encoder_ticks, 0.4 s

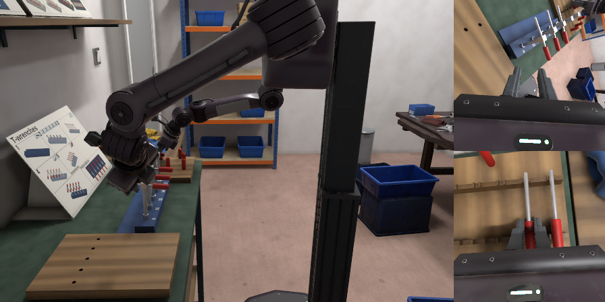R joints 7 17 -13 79 -19 -44 26, 584 -215 46, 56 10 -82, 17 -98 0, 15. L joints 82 93 -110 99 -41 38 82, 397 366 217, 22 -69 -69, -40 -71 58, 27. Torso joints 916. Base. Camera 71 1086 568, 15 -93 -34, -99 -16 -1
2123,2247,1895,2950,1827,1550,2345,15,2979,3109,794,3178,1578,2480,2982,27,916,0,0,2048

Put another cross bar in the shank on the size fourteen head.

2109,2251,1908,2990,1810,1525,2357,0,2979,3110,794,3179,1578,2480,2982,27,916,0,0,2048
